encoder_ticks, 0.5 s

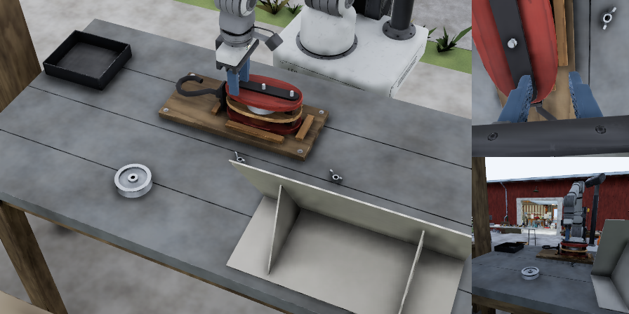R joints 1 7 115 0 58 -97, 482 -8 960, 0 -1 -100, 99 10 0, 40. Torso joints 387. Base. Camera 1413 615 1932, -56 -39 -73, -53 84 -4
2057,2131,3354,2042,2706,949,40,387,0,0,2048

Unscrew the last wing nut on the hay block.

2059,2109,3381,2045,2702,947,40,387,0,0,2048
